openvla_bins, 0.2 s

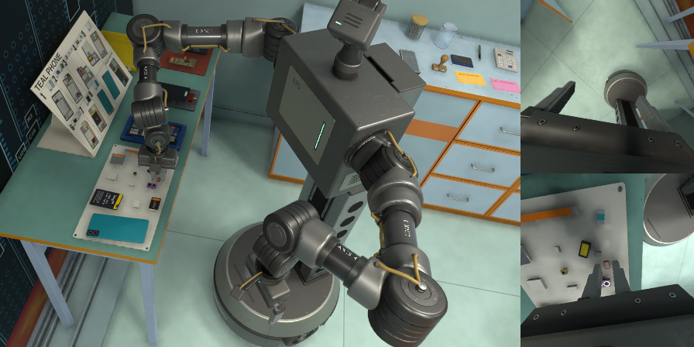R -326 10 1466, -15 62 77, 99 12 9, 20. L 1 278 1037, -15 62 77, -46 -74 50, 110. Base. Camera 2011, 15 -62 -77

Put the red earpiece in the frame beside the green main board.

127 130 130 128 128 128 47 128 128 128 128 128 128 255 128 128 128
